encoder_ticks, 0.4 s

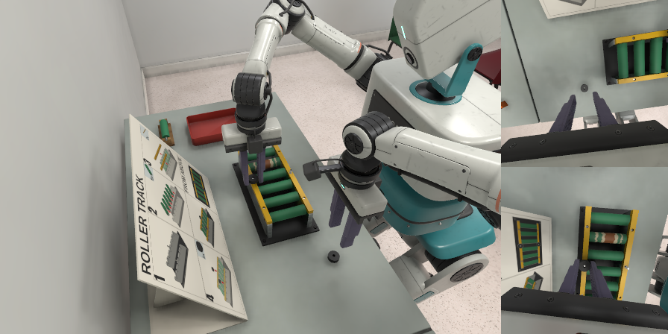R joints 125 20 -115 93 -57 79 154, 451 -76 885, 0 0 -100, -100 4 0, 26. L joints 146 38 -121 125 -50 75 71, 319 149 911, 0 0 -100, 4 -100 0, 42. Torso joints 204. Base. Camera 588 497 1495, -16 -70 -70, -97 25 -3
3470,2274,737,3104,1399,2943,3804,26,3706,2484,669,3470,1476,2904,2860,42,204,0,0,2048

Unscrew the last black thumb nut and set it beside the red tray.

3448,2284,770,3103,1374,2966,3620,0,3705,2483,669,3470,1476,2904,2860,42,204,0,0,2048
